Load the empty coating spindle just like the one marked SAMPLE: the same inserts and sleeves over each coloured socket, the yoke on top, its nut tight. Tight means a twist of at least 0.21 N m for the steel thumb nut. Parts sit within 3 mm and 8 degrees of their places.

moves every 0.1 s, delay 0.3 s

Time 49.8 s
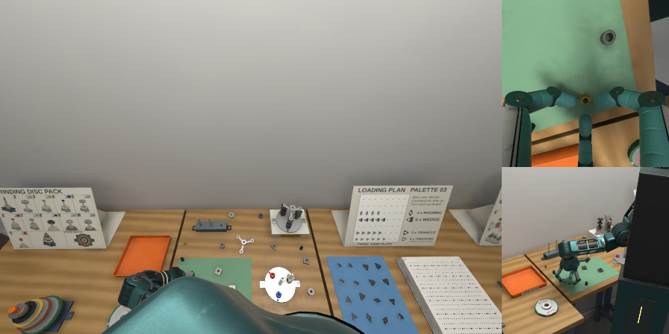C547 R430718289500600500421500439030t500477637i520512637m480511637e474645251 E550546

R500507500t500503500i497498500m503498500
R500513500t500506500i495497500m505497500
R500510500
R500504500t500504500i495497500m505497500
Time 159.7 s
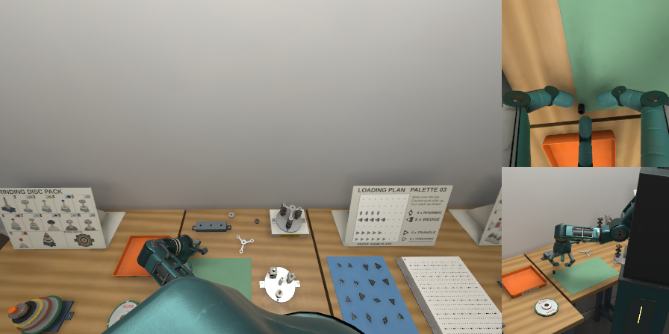C547 R434709315501600500439500421034t500475636i522513636m478513636e476643260 E550546

R498508500
R500502500
R501500500500500500500
hold
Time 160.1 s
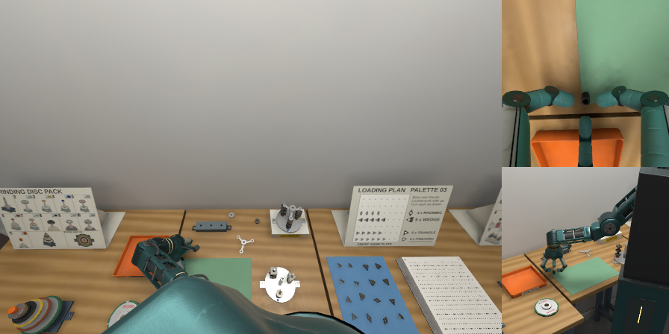C547 R426716318500600500445500416034t500475636i522513636m478513636e466635266 E550546

hold
R500509500t500503500i498499500m502499500
R500517500t500505500i496497500m504498500
R500514500
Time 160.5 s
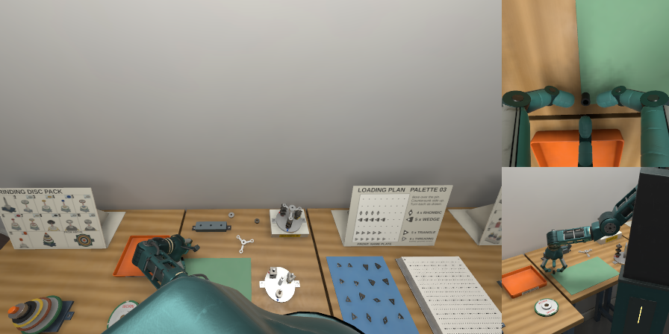C547 R425716318500600500445500416034t500475636i522513636m478513636e465635266 E550546

R500506500t500504500i496497500m504498500
Rt500503500i496497500m504498500
Rt500503500i496497500m504498500
Rt500503500i496497500m504498500
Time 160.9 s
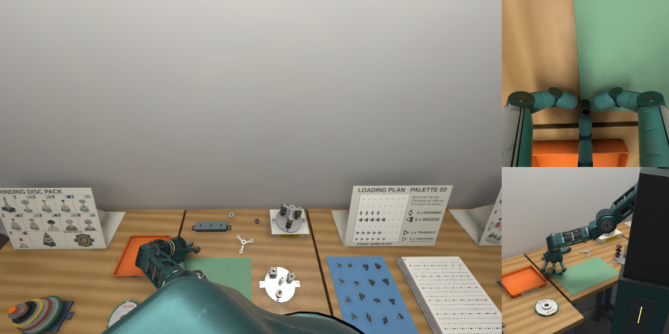C547 R425721318500600500445500416025t500479636i518511637m481511636e463632269 E550546

Rt500504500i496497500m504498500
Rt500504500i496497500m504498500
Rt500504500i495497500m504498500
Rt500502500i500500499m500500499
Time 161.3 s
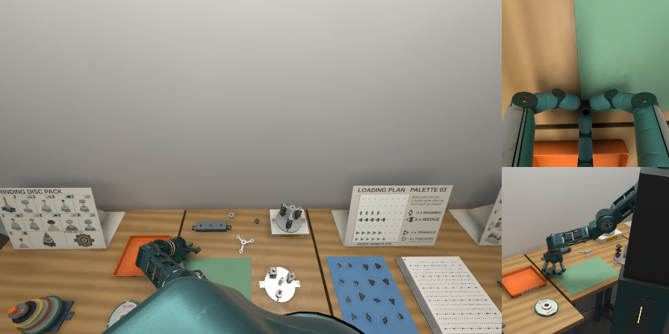C547 R425721318500600500445500416016t500483636i513508637m486508636e462632269 E550546

Rt500501499i497498497m502499498
Rt500502497i494497495m505497496
Rt500504496i492496494m507496495
Rt500504497i493496495
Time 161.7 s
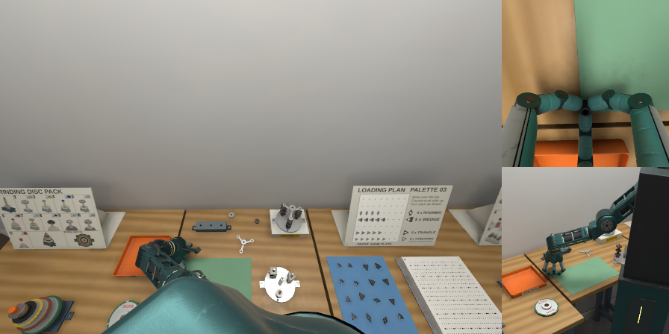C547 R425721318500600500445500416011t500486637i511507637m487507637e462632269 E550546

R500500500i494497496
hold
hold
R500496500
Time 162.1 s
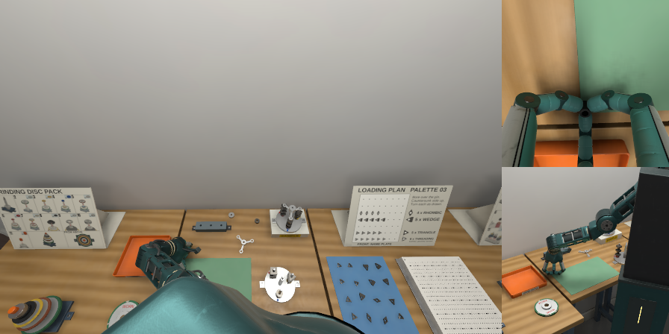C547 R425721318500600500445500416009t500487635i510506636m488507636e462632269 E550546

R501490500500501500500
R508484498500503500500
R517479495500505500500
R530477490500507500500
R540476486500509500500
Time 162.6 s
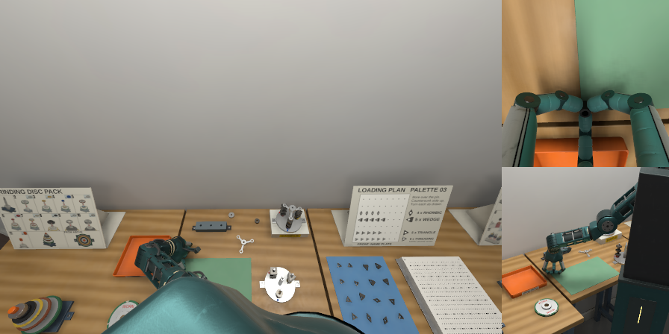C547 R426719318500600500445500417009t500487635i510506636m488507636e464633268 E550546

R547478484499511500500
R550480483499511499500
R551483483500511499500
R552485483500511499500
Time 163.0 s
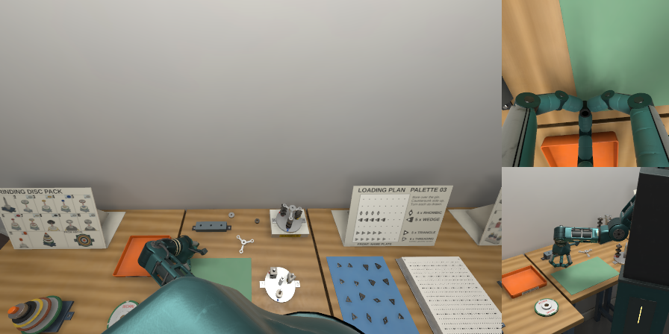C547 R437710314500600501437500423009t500487635i510506636m488507636e477644259 E550546

R552486483499511499500
R552486483499511499500
R552487483500511499500
R552488483500511499500
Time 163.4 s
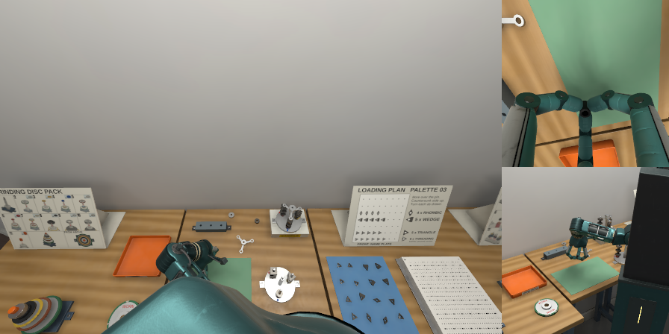C547 R458702306500600501425500434009t500487635i510506636m488507636e493651249 E550546

R552489484500511500500
R553490483499510500500
R552490483499510499500
R552491483500511499500
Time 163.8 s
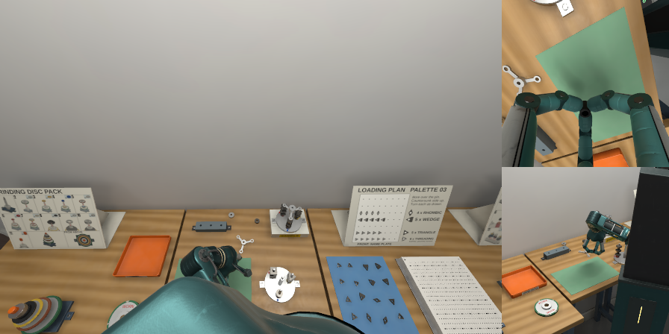C547 R480696298500600501415500447009t500487635i510506636m488507636e505653238 E550546

R552492483500511499500
R552493483500511499500
R548495485500510499500
R541498487500508498500
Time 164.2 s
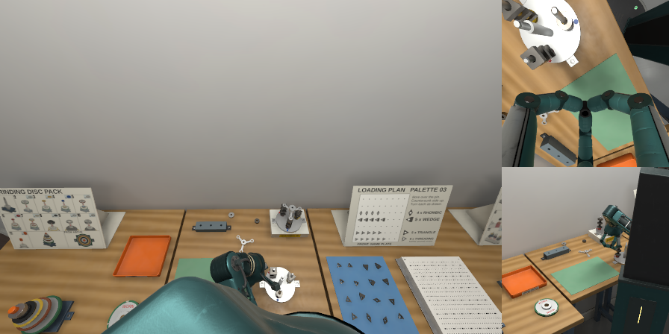C547 R502692291499600500408499461009t500487635i510506636m488507636e512653226 E550546

R528502492500506498500
R515506496500503499500
R507505499
hold
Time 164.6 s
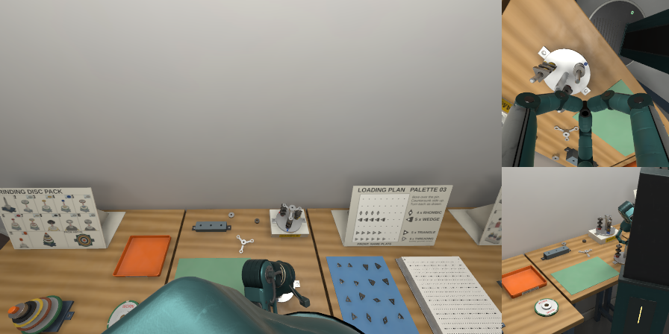C547 R522689283499600500403499475009t500487635i510506636m488507636e509651216 E550546

hold
hold
R500508500
R500516500
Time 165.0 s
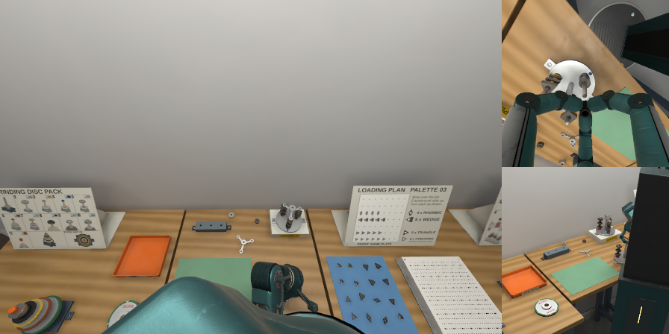C547 R527691282500600500403500477009t500487635i510506636m488507636e507651214 E550546

R500516500
R500513500
R500515500
R500518500
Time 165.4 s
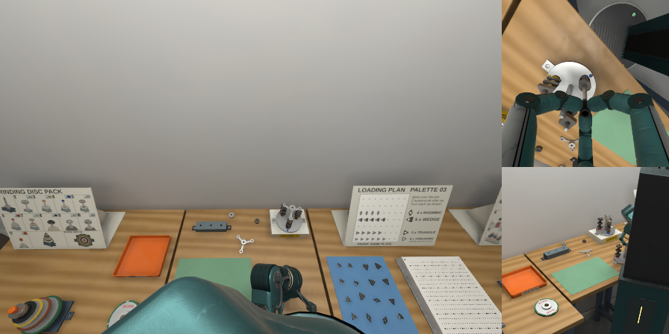C547 R527695282500600500403500477009t500487635i510506636m488507636e507651214 E550546

R500520500
R500521500
R500516500
R500510500
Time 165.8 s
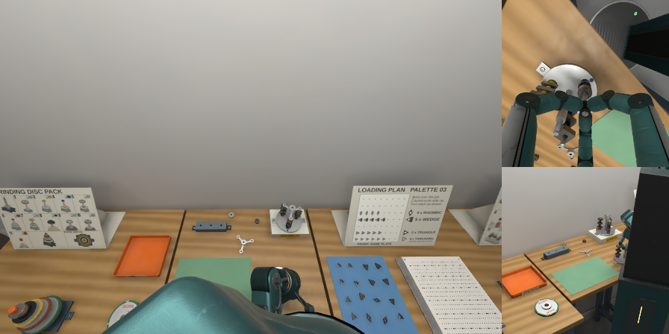C547 R527702282500600500403500477009t500487635i510506636m488507636e507650212 E550546

R500505500
hold
hold
R500500500t500502499i495498497m505497497
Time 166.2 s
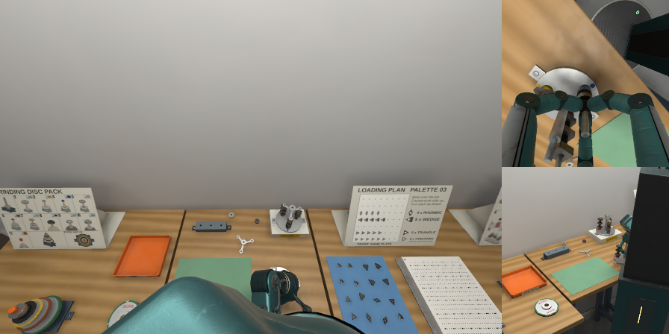C547 R527708282500600500403500477009t500487635i510506636m488507636e507650212 E550546

R500501500t500501500i498499499m502499499
Rt500499500i501500500m499500500
Rt500499500i501501500m499501500
Rt500498500i502501500m498501500
R500498500t500497500i502501500m498501500
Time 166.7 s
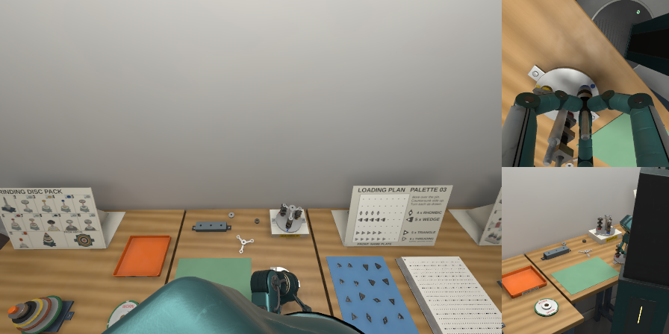C547 R527709282500600500403500477010t500487636i511506636m488507636e507650212 E550546

R500490500t500494500i506503500m495503500
R500480500t500489500i510506500m491505500
R500467502t500489500i511507500m490506500
R499459506500498500500t500492501
R495467522500494500500
